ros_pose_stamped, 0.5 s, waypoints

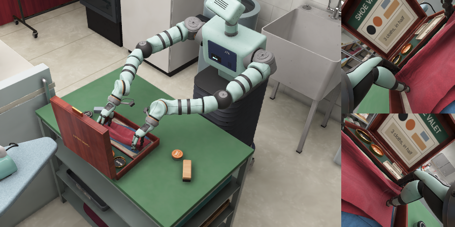R 784 -177 842, 26 2 -97, 96 8 26, 47, tips 13 13 107, 18 71 108, 3 75 107. L 758 30 842, 25 2 -97, -97 -8 -25, 43, tips 13 -14 108, 18 -72 108, 3 -68 109. Base. Camera 1533 911 2100, -55 -49 -67, -69 72 4
right_pose: {position: {x: 0.7840, y: -0.1767, z: 0.8416}, orientation: {x: 0.670, y: 0.731, z: 0.098, w: 0.089}}
right_gripper: {position: 0.0467}
right_thumb: {thumb_x: 0.0125, thumb_y: 0.0133, thumb_z: 0.1073}
right_index: {index_x: 0.0181, index_y: 0.0707, index_z: 0.1082}
right_middle: {middle_x: 0.0035, middle_y: 0.0746, middle_z: 0.1073}
left_pose: {position: {x: 0.7577, y: 0.0304, z: 0.8424}, orientation: {x: -0.730, y: 0.672, z: -0.085, w: 0.091}}
left_gripper: {position: 0.0431}
left_thumb: {thumb_x: 0.0131, thumb_y: -0.0144, thumb_z: 0.1076}
left_index: {index_x: 0.0176, index_y: -0.0719, index_z: 0.1082}
left_middle: {middle_x: 0.0034, middle_y: -0.0683, middle_z: 0.1089}
base: {forward: 0.0000, left: 0.0000, turn_left: 0.000}

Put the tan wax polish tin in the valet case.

right_pose: {position: {x: 0.7821, y: -0.1764, z: 0.8732}, orientation: {x: 0.671, y: 0.732, z: 0.087, w: 0.078}}
right_gripper: {position: 0.0806}
right_thumb: {thumb_x: 0.0132, thumb_y: -0.0103, thumb_z: 0.1037}
right_index: {index_x: 0.0179, index_y: 0.0891, index_z: 0.1045}
right_middle: {middle_x: 0.0035, middle_y: 0.0899, middle_z: 0.1055}
left_pose: {position: {x: 0.7578, y: 0.0302, z: 0.8735}, orientation: {x: -0.731, y: 0.673, z: -0.076, w: 0.082}}
left_gripper: {position: 0.0806}
left_thumb: {thumb_x: 0.0127, thumb_y: 0.0110, thumb_z: 0.1034}
left_index: {index_x: 0.0177, index_y: -0.0896, index_z: 0.1045}
left_middle: {middle_x: 0.0034, middle_y: -0.0896, middle_z: 0.1054}
base: {forward: -0.0001, left: 0.0000, turn_left: 0.000}
